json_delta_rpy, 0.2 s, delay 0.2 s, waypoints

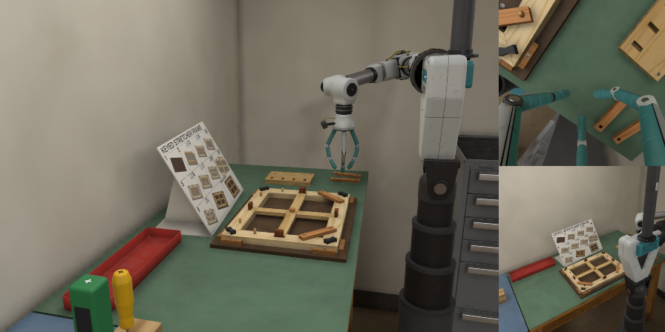R 297 -312 87, 0 -3 -100, 14 -99 3, 45, tips 0 -29 200, 25 14 199, -25 15 199. Base. Camera 163 1333 556, 28 -92 -27, -96 -28 -2

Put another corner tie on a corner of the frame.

{"arm": {"position": {"x": -4.4, "y": -99.2, "z": -9.5}, "rotation": {"roll": 1.3, "pitch": -0.1, "yaw": -7.6}, "thumb": {"thumb_x": 0.0, "thumb_y": -0.2, "thumb_z": 0.0}, "index": {"index_x": 0.2, "index_y": 0.0, "index_z": 0.0}, "middle": {"middle_x": 0.7, "middle_y": -0.5, "middle_z": 0.0}}, "base": {"forward": 0.0, "left": 0.8, "turn_left": 0.0}}
